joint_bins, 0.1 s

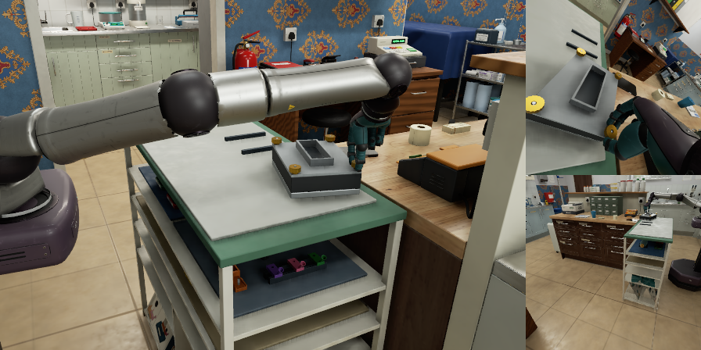R joints 30 73 70 32 -30 80 -70, 731 -62 942, 0 0 -100, 38 92 0, 21, tips 15 28 124, 24 64 125, 6 64 126, -10 40 66, -21 39 59. Torso joints 610. Base. Camera 217 -825 1294, 33 86 -40, 93 -35 2

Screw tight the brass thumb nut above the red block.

137 119 124 152 123 102 162 8 129 134 126 127 124 127 128 125 127 128 128 126 128 128 127 128 128 128 128
